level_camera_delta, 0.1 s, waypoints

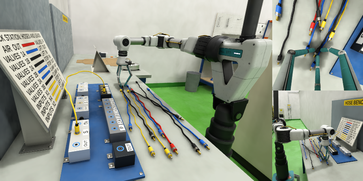R -79 335 1001, 0 100 1, -99 0 -16, 24, tips 0 -18 200, 16 9 200, -16 9 199. Base. Camera 354, 2 35 94, 100 -6 0

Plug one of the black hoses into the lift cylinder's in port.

R500503500500499500499t500500500i500500500m500500500 B500500500
